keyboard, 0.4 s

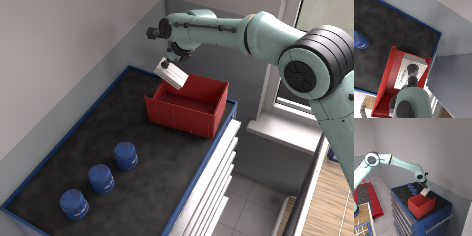R -68 680 776, -51 83 21, -11 -30 95, 0. Camera 890, -3 77 64, 100 4 0

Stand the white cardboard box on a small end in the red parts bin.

> d1 w4 i1 j1
